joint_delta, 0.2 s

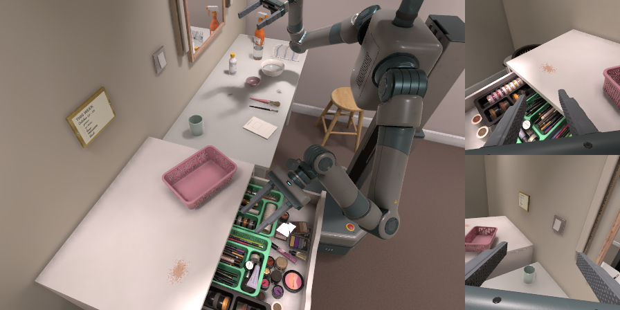R joints 43 38 -2 135 -112 81 14, 591 -196 465, 72 64 -28, 67 -75 0, 128. L joints -4 39 31 134 -164 93 38, 490 630 235, 65 52 -55, 66 -75 7, 59. Torso joints 711. Camera 493 1017 949, 9 -66 -75, -99 -14 0

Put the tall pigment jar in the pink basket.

R501500500499500500500500 L420576468468490513668497
